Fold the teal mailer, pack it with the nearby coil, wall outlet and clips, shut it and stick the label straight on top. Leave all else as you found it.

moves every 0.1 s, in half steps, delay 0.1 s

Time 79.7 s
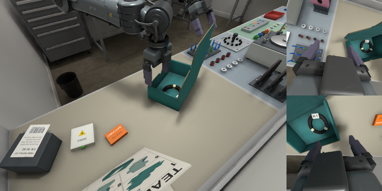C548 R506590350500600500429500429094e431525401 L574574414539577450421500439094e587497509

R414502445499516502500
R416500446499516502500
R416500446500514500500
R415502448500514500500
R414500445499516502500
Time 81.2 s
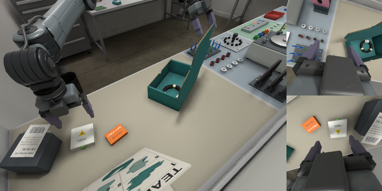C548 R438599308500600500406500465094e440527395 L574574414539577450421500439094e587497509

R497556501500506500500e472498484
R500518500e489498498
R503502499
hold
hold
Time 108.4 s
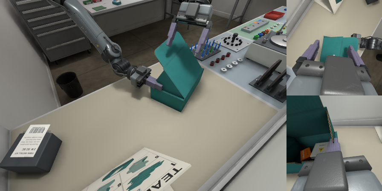C548 R517600350583510445445498416002e422523404 L532562357468581452417501556094e584518460

L482518512500502500500
L464534524500504500500
L463540526
L472538520500502500496
L477544516
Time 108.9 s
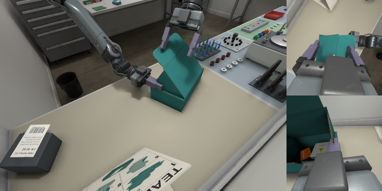C548 R517600350583509446446498416002e422523404 L526568361467581452418501558093e581519465

L481550514500500500486
L489552509
L501552503500500500489
L506548499
L514540493498500496490
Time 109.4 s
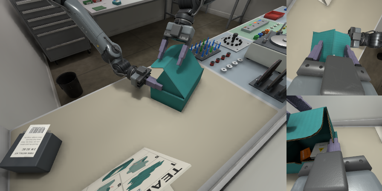C548 R517600350583509446446498416002e422523404 L523581363466581452419500558069e579520467

L514524490492500487500
L507518497487500479489
L507514497487500477500
L502512501487500477490
L504508498487500477500
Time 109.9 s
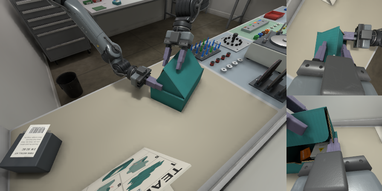C548 R517600350583509446446498416002e422523404 L526584361478579443420519557043e579520470

L500508500486502478490
L503506499484500477500
L499504502487500479500
L499504502493500488493
hold
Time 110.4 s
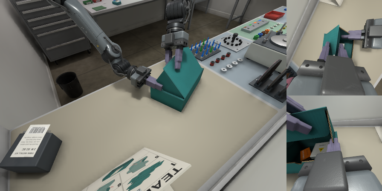C548 R517600350584509446446498416002e422523404 L527585360494573432426542552027e578520469

hold
hold
R500502500502500504514
hold
hold
R499500502500500500500 L499500502500500500500
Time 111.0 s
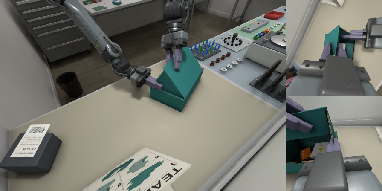C548 R517600350584510446446498416005e422523404 L527585360495573432426543552026e578520469

hold
L500500500500500500503
hold
hold
R500502500502500501484 L497502501501500503500
R498502499 L494502501501500503503
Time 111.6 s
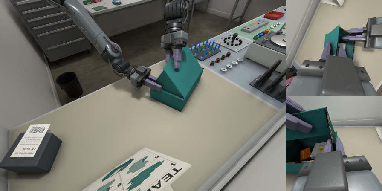C548 R517600350584510446446498416016e422523404 L527585360495573432426543552030e578520469

R498502499501502503500 L497502501502502501497
hold
R498502499500500500513
R493500503
R460496524
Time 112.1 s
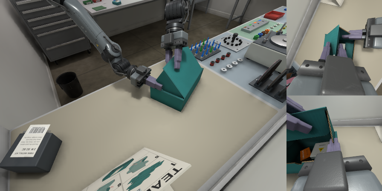C548 R516600350583510446446498416002e421523405 L527585360494573432426543553028e578520469

R422490542
R406484514
R420476466 L497504501498500499500
R455482463 L493512503492500490500
R486494488500500500500 L488524507486500481500
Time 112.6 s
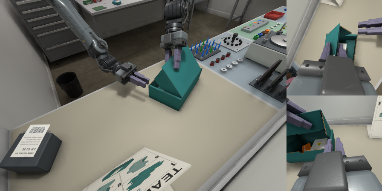C548 R497596350583511446445498416016e406516407 L526585360495572431427544552028e577521469

L488530511484500477500
L489530509484498477500
L492530509485498476500
L493530507485500476500
L496530507484500477500
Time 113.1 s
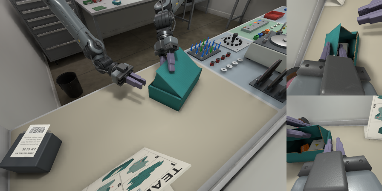C548 R497596350583511446445498416016e406516407 L523592362509560421439566543028e566524467

L496528507486500478500
L497520505493498486500
hold
L502502501500500500500
hold
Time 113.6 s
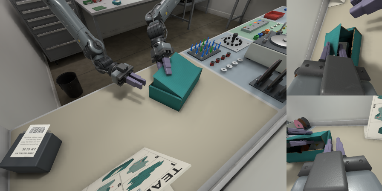C548 R497596350583511446445498416016e406516407 L522597363517551416448577537028e559526465

hold
R481476497494506513514 L495498504512500515500
R457456493486510524500 L491492506522500532504
R436466491484512528500 L488492507528500538500
R428482486484514528500 L489496505531500540513e551486510
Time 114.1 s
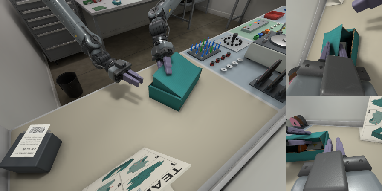C548 R491590349579517441442486419020e397510411 L521595364508561422437564544029e566524468

R425492486484514528500 L489498505532500543500
R422498487484514528500 L487504508533502544529
R421502488486514529500 L484504509530502542500
R423500485486514529500 L486500510524500533525
R423500485484512528500 L483506515514500519500
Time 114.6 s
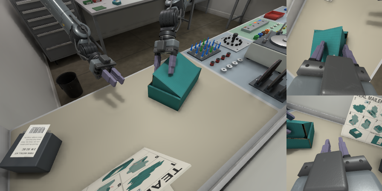C548 R470589345564527428441458431030e390502417 L518594366483578440421526556069e574521470

R422500487484512528500 L481512514
R422500487484514528500 L483520511
R422502487484514528500 L487526508502502501500
R424502488486514529500 L491530506
R422500487486514529500 L493530503
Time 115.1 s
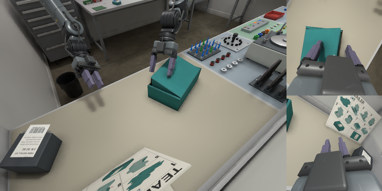C548 R448589341547530417448433447030e388498421 L515598368479579443420519557081e572522470

R422500487485514526500 L496522502
R423500485485512526500 L497516501
R424502488486512529500 L497516501
R422500487483514529500 L497514501
R425502486484514528500 L497510501
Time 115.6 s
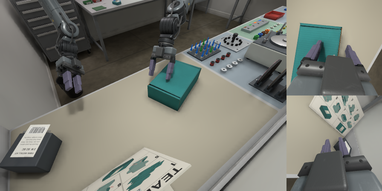C548 R426589338528528408464414463030e390498424 L514604369479579443420519557081e570523469

R425504483486514529500 L502498501
R425508479486514529500 L522466507503500502500
R432518472484514528500 L547434512506498502460
R450532460484514528500 L570434521512498501460e562472527
R463542451485512526500 L582450528518500502460
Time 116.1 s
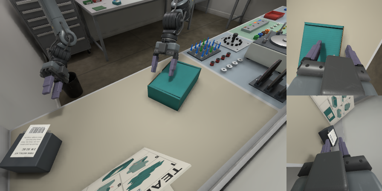C548 R406592331509518402485403481030e399507420 L520595371478581446420516557080e579519474

R478552442487510523500 L591466529519498503500
R490558443491510518500 L595476534521498502460
R502538465 L597480536521498502467
R502514489501502503500 L589482533518498502500
L551492524513500502500
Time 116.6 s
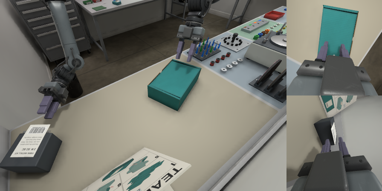C548 R403603319500510400499400490030e416521406 L546586380478589461418505558029e593510478

L516498508
R498498499
hold
R501502496
R500506471
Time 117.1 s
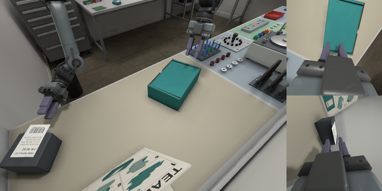C548 R402604319500510401500401490030e415521405 L550586382477591465419502558029e594510478

R498508446
R498506446
R499502461
hold
R501500496
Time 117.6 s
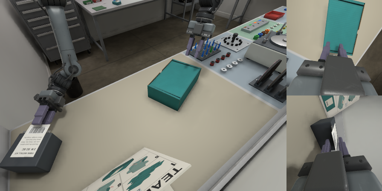C548 R402605308500510401500401490030e417523397 L550586382477591465419502558029e594510478

hold
R500500500501500498470
hold
R499500502500500500500
hold
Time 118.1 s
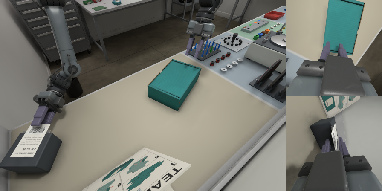C548 R402605308500511401500401489017e417522397 L550586382477591465419502558029e594510478

hold
R500504500
hold
hold
R499500504
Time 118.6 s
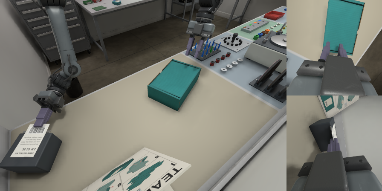C548 R402604308500509400500400491000e417523397 L550586382477591465419502558029e594510478

R499492512
R499472533
R501452553
R508430553500492500500
R525416545500482500500
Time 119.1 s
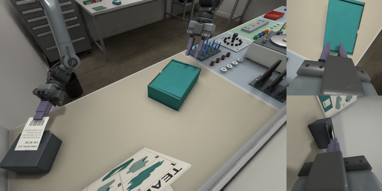C548 R402596316500511401500401489000e403513412 L550586382477591465419502558029e594510478

R553428547500478500500
R577450554498478499500
R596474554498478499500
R601490550497478501500
R602498549497478501500
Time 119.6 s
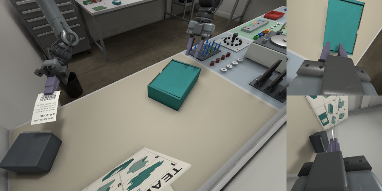C548 R421582330520511403502401489000e392502421 L550586382477591465419502558029e594510478

R603500552498478499500
R603498552500480500500
R601498550500480500500
R601500550500478500500
R601500550500478500500
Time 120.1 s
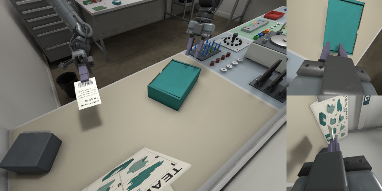C548 R449582345538511408504401490000e395504422 L550586382477591465419502558029e594510478

R601498550500478500500
R601498550500478500500e513516484
R600498552500478500500
R601500550500478500500
R601500550500480500500
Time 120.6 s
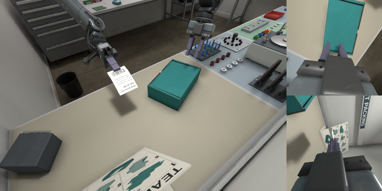C548 R477581359556511418506401491000e399508419 L550586382477591465419502558029e594510478

R601500550500480500500
R600498552500478500500
R600498552501478498500
R602504546501478498500
R603516537500478500500
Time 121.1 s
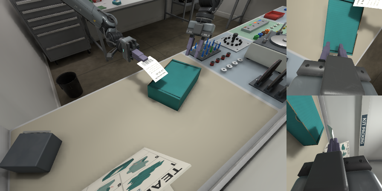C548 R506581373571510430507401492000e408514416 L550586382477591465419502558029e594510478

R596536518500480500500
R582550499500482500500
R548534493500488500500
R514512497
hold
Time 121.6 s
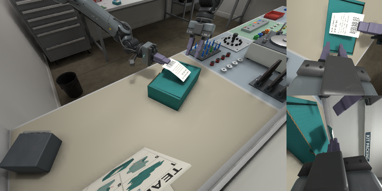C548 R526589376581510442508400494000e421521411 L551586382477591465419502558029e594510478

hold
R500520500502500504500
R499540504504500508500 L496502495
R499540504506500506500 L477512477
R498530503506500506500 L458524455
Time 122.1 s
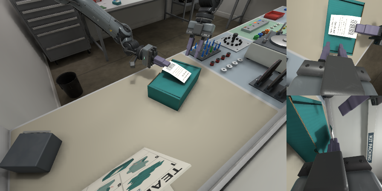C548 R526595377580514442511401492000e425522412 L550586381477591465419502558029e592511476

R496526499504500508500 L447530446
R496524499 L452536446
R499514502503500502500 L461544450
R502504501502500501500 L466546453
R500500500 L480538472
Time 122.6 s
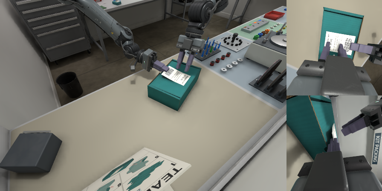C548 R525601377580519443515402488000e427522412 L537597367477591465419502558029e582519461

L494532494
L503528502
R502498501500500500510 L502526501
R502494501498500499509 L502526501
R502490501
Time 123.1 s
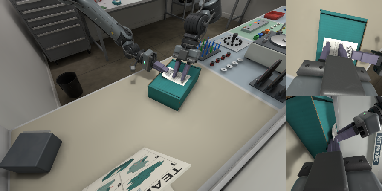C548 R525602377579521443517402488000e426522412 L535602365476590465419501558029e580520459

R502488501
R498486503
R479494517
R461494529500498500492
R467488521504500505500
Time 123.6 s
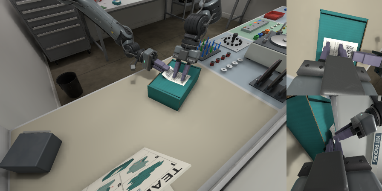C548 R523600379580520443516402488001e422521413 L536602364477591465419502558028e580520459

R496480499506500509500
R525490481508500510500
R540504469509500511500
R530516477506500509500
R508524491
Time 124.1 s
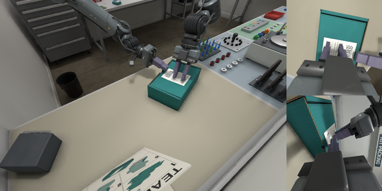C548 R527598377578530444524405482000e421521410 L536602364477591464419503558029e580520460

R500526500
R501522498
R498514499
hold
hold
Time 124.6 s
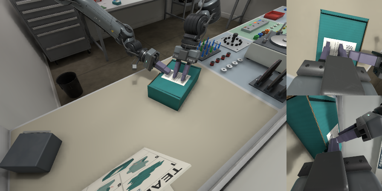C548 R527602376578529444524404483000e424522410 L536602364477591464419503558029e580520460

hold
hold
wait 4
R487474498 L507482512
R471436500504500508540 L513442523502498501540
R448424506504500508540 L519418532499500502540
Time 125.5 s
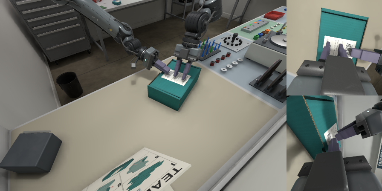C548 R524596376577532445526405481000e416520410 L537597367478591465418502558029e582519463

R430436508504500508540 L529422543500500500540e540474544
R421444510506500506540 L538428552500500500540
R420448509506500506540 L540432555500500500540
R417450509504500508540 L542436559500500500530
R422454508504500508536 L538442554
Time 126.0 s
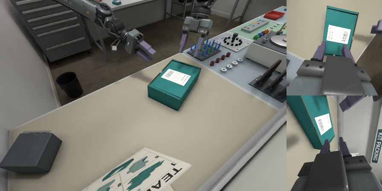C548 R503579379574541447533409476048e391506407 L547577381478591464418503557069e594510476

R453472505 L523464534
hold
L503500499
hold
hold
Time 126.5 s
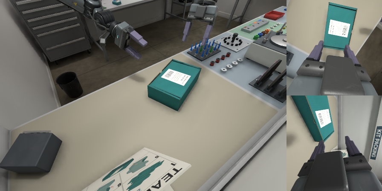C548 R497576379574542447534409475070e386502406 L550572385478591464418503557070e597507480

hold
hold
R498502499
hold
hold
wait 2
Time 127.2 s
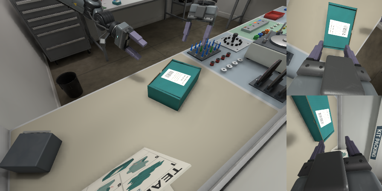C548 R497576379574542447534409475070e386502406 L550572385478591464418503557070e597507480

hold
hold
hold
hold
hold
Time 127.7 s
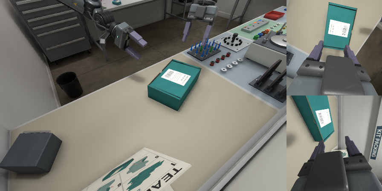C548 R497576379574542447534409475070e386502406 L550572385478591464418503557070e597507480

done
